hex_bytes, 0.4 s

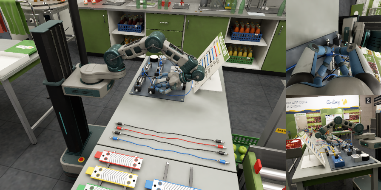R 81 667 1022, -84 47 27, -10 -62 78, 21, tips 0 -22 155, 18 0 155, 0 18 155, -20 0 155. Base. Camera 1584, 0 59 81, 100 1 0

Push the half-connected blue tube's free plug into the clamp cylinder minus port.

7E27FF810800800800E5D8007F580D8118008118008128117ED800810800800800
